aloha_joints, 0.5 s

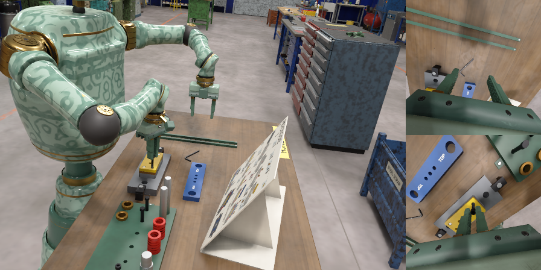R joints 75 20 -91 117 107 -112 -31, 324 -32 111, 0 -1 -100, -27 -96 1, 12. L joints 94 62 -100 122 114 -97 14, 382 269 164, 1 -1 -100, 97 25 0, 66. Torso joints 421. Base. Camera 786 -957 663, -28 87 -42, 94 34 9
[1.641, 1.086, -1.748, 2.132, 1.995, -1.690, 0.245, 0.60, 1.304, 0.345, -1.589, 2.037, 1.869, -1.957, -0.536, 0.11, 0.421, 0.000, 0.000, 0.000]

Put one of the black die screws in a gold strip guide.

[1.641, 1.086, -1.748, 2.132, 1.995, -1.690, 0.245, 0.60, 1.272, 0.344, -1.598, 2.021, 1.826, -1.944, -0.554, 0.00, 0.421, 0.000, 0.000, 0.000]
